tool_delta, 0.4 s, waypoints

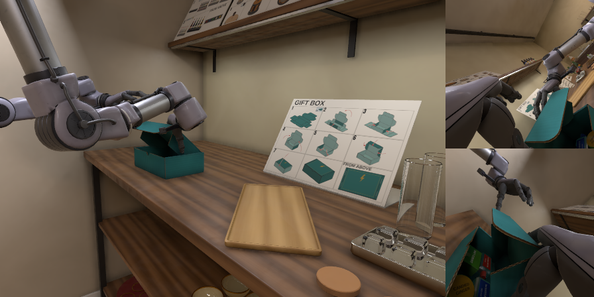R -158 143 975, -8 79 61, -40 -59 71, 96, tips 15 -9 123, 26 106 124, 5 107 125, -16 107 121, -40 102 103. L -313 61 1060, 79 60 -9, -54 76 35, 96, tips 15 11 123, 26 -102 126, 5 -107 126, -16 -106 122, -40 -103 103. Base. Camera 266, 0 18 98, 100 -1 0

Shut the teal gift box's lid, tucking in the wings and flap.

R510491512512521497500t501501500i500496501m500500500r500499500l500500500 L546472521502521491500t500500500i500496498m500500500r500499500l500500500 B500500500
